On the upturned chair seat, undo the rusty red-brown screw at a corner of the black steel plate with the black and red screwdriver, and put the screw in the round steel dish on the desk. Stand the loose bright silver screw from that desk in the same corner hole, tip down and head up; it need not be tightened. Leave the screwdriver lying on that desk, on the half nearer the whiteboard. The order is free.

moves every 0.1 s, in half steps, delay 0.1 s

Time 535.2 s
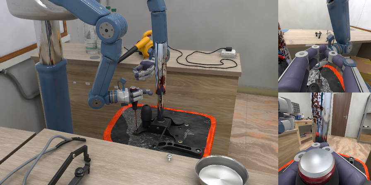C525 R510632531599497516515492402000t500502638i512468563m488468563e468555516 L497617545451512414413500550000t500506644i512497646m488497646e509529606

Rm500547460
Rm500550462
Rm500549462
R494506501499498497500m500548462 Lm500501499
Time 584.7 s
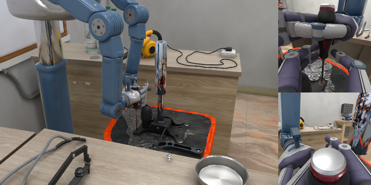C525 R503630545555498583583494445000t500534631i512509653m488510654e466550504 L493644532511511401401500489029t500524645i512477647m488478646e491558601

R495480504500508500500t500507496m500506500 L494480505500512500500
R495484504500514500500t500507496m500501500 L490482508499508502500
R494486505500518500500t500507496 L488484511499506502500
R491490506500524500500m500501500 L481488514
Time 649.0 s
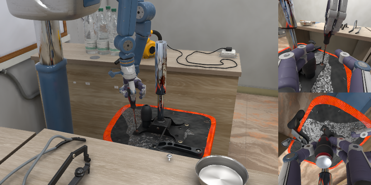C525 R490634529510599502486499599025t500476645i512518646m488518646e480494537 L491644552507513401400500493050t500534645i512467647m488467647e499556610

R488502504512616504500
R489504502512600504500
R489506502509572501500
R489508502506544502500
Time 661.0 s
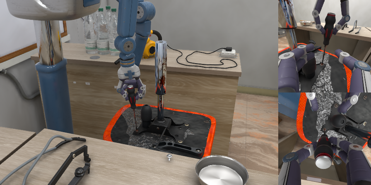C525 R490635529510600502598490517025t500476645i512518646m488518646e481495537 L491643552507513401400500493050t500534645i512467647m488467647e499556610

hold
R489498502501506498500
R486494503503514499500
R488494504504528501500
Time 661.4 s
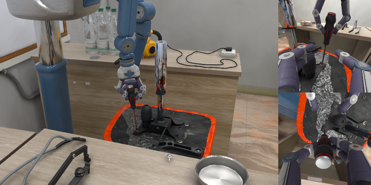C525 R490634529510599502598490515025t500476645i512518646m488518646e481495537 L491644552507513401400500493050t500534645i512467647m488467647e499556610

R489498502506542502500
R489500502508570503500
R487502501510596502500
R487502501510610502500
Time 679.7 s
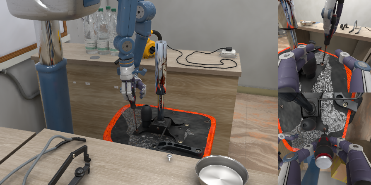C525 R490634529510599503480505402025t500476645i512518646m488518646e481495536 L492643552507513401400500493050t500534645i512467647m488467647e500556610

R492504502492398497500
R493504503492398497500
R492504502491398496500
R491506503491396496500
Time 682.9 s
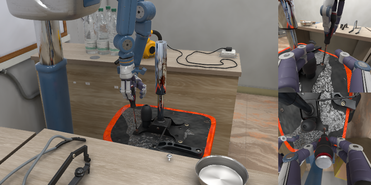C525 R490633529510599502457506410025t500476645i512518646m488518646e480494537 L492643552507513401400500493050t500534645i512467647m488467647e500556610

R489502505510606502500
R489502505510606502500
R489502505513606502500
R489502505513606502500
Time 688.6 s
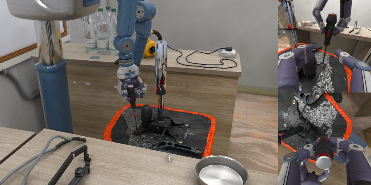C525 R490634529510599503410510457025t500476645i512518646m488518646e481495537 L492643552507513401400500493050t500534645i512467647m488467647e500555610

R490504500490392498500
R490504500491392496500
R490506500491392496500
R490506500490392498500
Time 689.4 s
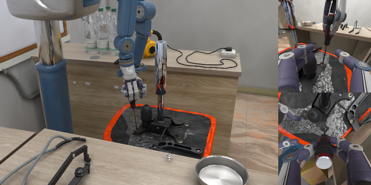C525 R490634529510599502548497412025t500476645i512518646m488518646e480495536 L492643552507513401400500493050t500534645i512467647m488467647e500555610

R492504502491392496500
R491506503491394496500
R489506505490392498500
R491504503490392498500
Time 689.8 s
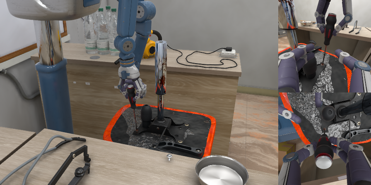C525 R490634529510599502595491471025t500476645i512518646m488518646e480495536 L492643552507513401400500493050t500534645i512467647m488467647e500555610

R491504503492412497500
R489506502495434497500
R488506504498464499500
hold
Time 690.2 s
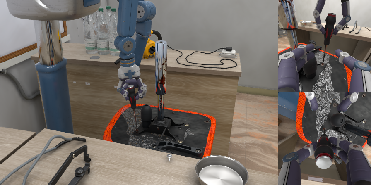C525 R491634529510599503598490519025t500476645i512518646m488518646e480495536 L492643552507513401400500493050t500534645i512467647m488467647e500555610

hold
R489506502500500500500
hold
hold
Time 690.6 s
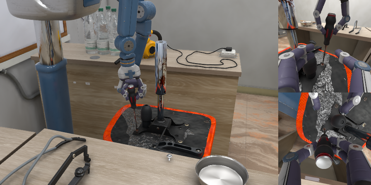C525 R491634529510599502597490521025t500476645i512518646m488518646e481495537 L492643552507513401400500493050t500534645i512467647m488467647e500555610

R487502501
R486500503
R486496503
R486492503
R486484503
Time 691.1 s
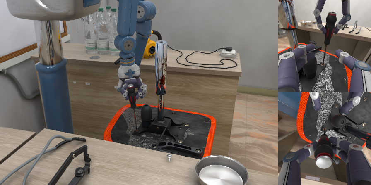C525 R491633529510600502597490520025t500476645i512518646m488518646e480493537 L492643552507513401400500493050t500534645i512467647m488467647e500555610

R484478501 L494498501
R484484501
hold
L497498501
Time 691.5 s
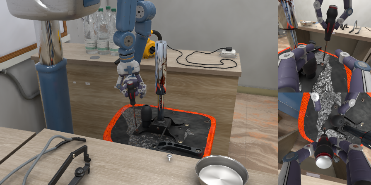C525 R490629529510599502597490520025t500476645i512518646m488518646e479490539 L492643552507513401400500493050t500534645i512467647m488467647e500556610

hold
hold
hold
R486490500503504499500 L495496507
R483476496504512498500 L495492514
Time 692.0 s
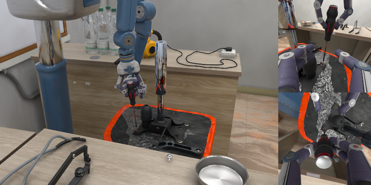C525 R490629529510600502597490520025t500476645i512518646m488518646e479489538 L492643552507513401400500493050t500534645i512467647m488467647e500555610

R479454488505520496500 L494486523
R476440486508528496500 L492480529
R476430486512538496500 L492468529
R476434488516546499500 L491458523500500500500
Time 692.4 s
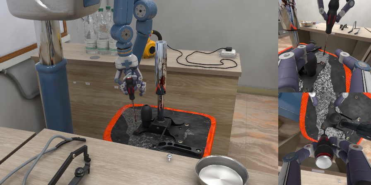C525 R489618526513599505599487503025t500476645i512518646m488518646e473478534 L491640557507514401400500493050t500534645i512467647m488467647e503553611

R483448493520552499500 L494444515503500499500
R490464500523554502500 L494436508
R494474505525556505500 L494430501
R495478507527558507500 L496430499500500500500
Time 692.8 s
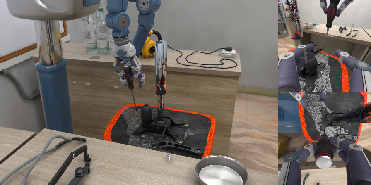C525 R489607525516598514593490466025t500476645i512518646m488518646e465468523 L491629560508515401400500492050t500534645i512467647m488467647e506541608

R495482507524558507500 L494432501502500501500
R497480505526560508500 L494430501
R498478503525558510500 L493438500500502500500
R497480498524558512500 L494450498500502500500
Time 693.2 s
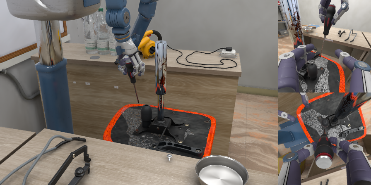C525 R491602525518595525571505430025t500476645i512518646m488518646e458466512 L491615560508517402400500492050t500534645i512467647m488467647e507528603

R498482492518558513500 L496466499
R501484481514560512500 L497480501
R504492466508560510500 L497490501
R508498450500560507500
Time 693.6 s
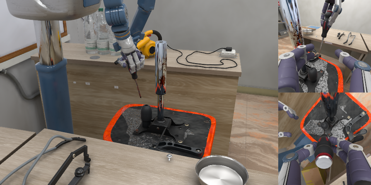C525 R492598521521594529537520409025t500476645i512518646m488518646e450465501 L490609560507518402400500493050t500534645i512467647m488467647e506523601

R511506432491560503500
R512510426484558501500
R507512444486546500500
R498510464489532502500
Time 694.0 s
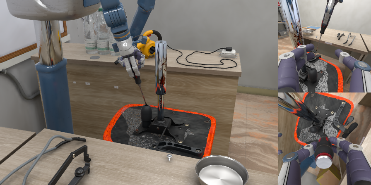C525 R495599506528595513497514401025t500476645i512518646m488518646e445467494 L490608559507517402400500493050t500534645i512467647m488467647e506523601

R494508474490522500500
R495506472490522500500
R496504471491522499500
R496504463491526499500
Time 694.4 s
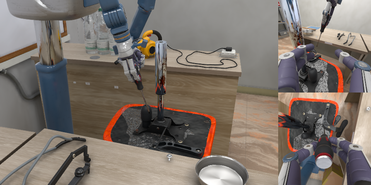C525 R496599498529596502480508402025t500476645i512518646m488518646e443468492 L490608560507517402400500493050t500534645i512467647m488467647e506523601

R495504441485540497500
R491502421482552495500
R487498410481560492500
R483494408480560491500
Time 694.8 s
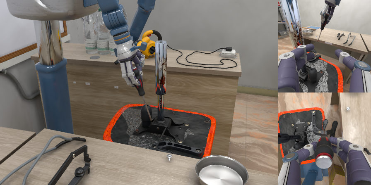C525 R497599486530595487456502410025t500476645i512518646m488518646e441469489 L491608560507517402400500493050t500534645i512467647m488467647e506523601

R479492408478560490500
R476492408478560490500
R474500411475558490500
R472512410472558491500
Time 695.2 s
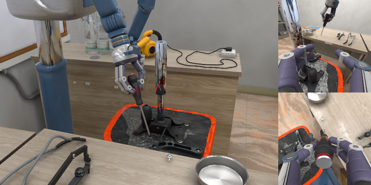C525 R494598465526588460420496440025t500476645i512518646m488518646e439474484 L490608559507517402400500493050t500534645i512467647m488467647e506523601

R473524413469556493500
R475534417466554493500
R478542424462552491500
R481546433461546490500
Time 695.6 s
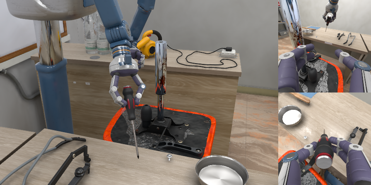C525 R489603446510575435403493477025t500476645i512518646m488518646e452485487 L490608559507517402400500493050t500534645i512467647m488467647e506523601

R485542448462540488500
R488534465467532487500
R489522478477522491500
R491514489485514494500
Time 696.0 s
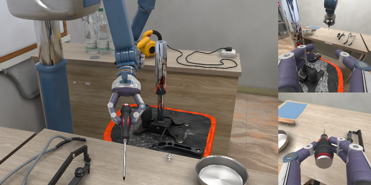C525 R487611435496557418400499504025t500476645i512518646m488518646e464500492 L491608559507517402400500493050t500534645i512467647m488467647e506523601

R492504494 L494498501
hold
hold
hold
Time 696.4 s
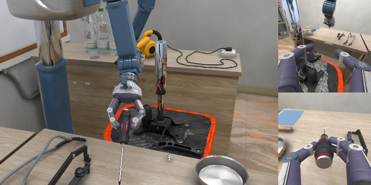C525 R487613434493553416400501508025t500476645i512518646m488518646e465503493 L490608559507517402400500493050t500534645i512467647m488467647e506523601

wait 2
R492496502
R490494500
hold
R493496500
hold
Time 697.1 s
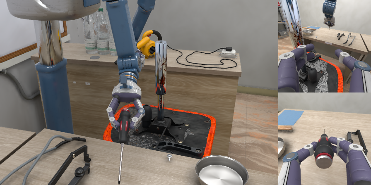C525 R487613434493553416400501508025t500476645i512518646m488518646e465502493 L490608559507517402400500493050t500534645i512467647m488467647e506523601

hold
R494500501
R493504500
R493512500
R493522500
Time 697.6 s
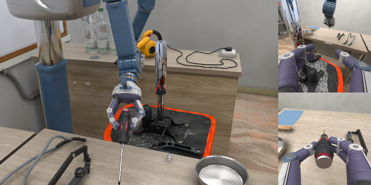C525 R487614434493553416400501508025t500476645i512518646m488518646e466504493 L490608559507517402400500493050t500534645i512467647m488467647e506523601

R494530501
R494536501
R494536501t500524491i500480492m500481492
R492532502
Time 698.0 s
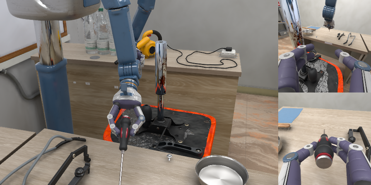C525 R487621434493553416400501508025t500476645i512518646m488518646e468511495 L490608559507517402400500493050t500534645i512467647m488467647e506523601

R493522500
R494512501
R494504501
hold
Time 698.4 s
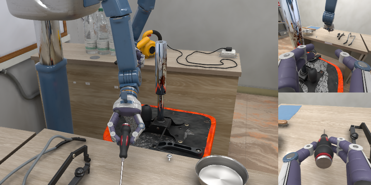C525 R487626434493553416400501509025t500476645i512518646m488518646e468515495 L490608559507517402400500493050t500534645i512467647m488467647e506523601

hold
R493508500
R493518500t500520493i500483494m500484494
R493524503t500518494i500485494m500486494
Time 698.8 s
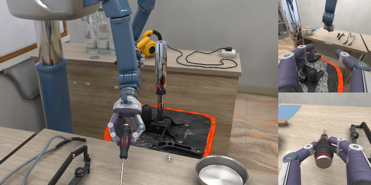C525 R487628434493553416400501508025t500476645i512518646m488518646e469518496 L490608559507517402400500493050t500534645i512467647m488467647e506523601

R493522503t500516495i500486495m500487495
R492524502t500515496i500487496m500488496
R493524500t500515496i500489496m500489496
R493524500t500512497i500491498m500491497
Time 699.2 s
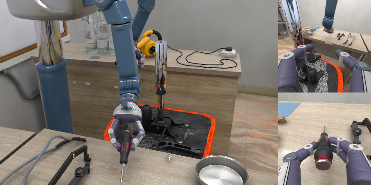C525 R487633434493553415400501508026t500475645i512518646m488518646e469523497 L490608560507517402400500493050t500534645i512467647m488467647e506523601

R493526500t500509497i500493498m500493497
R493524500
R494522501i500494498
R493522503i500494499
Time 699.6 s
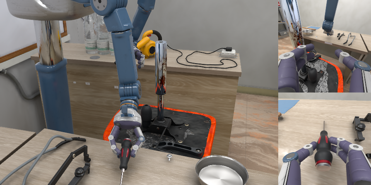C525 R486639434493553415400501508027t500474646i512517645m488518647e469530498 L490608559507517402400500493050t500534645i512467647m488467647e506523601

R492522502
hold
R493500500
R494496501
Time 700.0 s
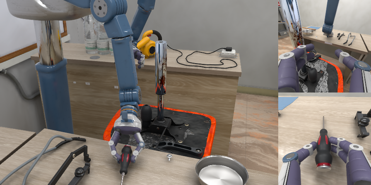C525 R486643434493553415400501508027t500474645i512518645m488518647e469533499 L490608559507517402400500493050t500534645i512467647m488467647e506523601

Rt500509498i500494499
hold
Ri500495499
hold
hold
R496496499
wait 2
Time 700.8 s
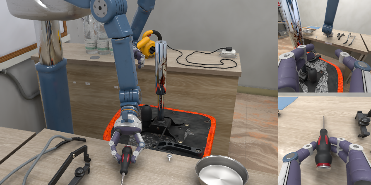C525 R487643434493553415400501508027t500474646i512518645m488518647e469534499 L490608559507517402400500493050t500534645i512467647m488467647e506523601

hold
R493496500
R493500500
R492504502
R493506503
R493506503
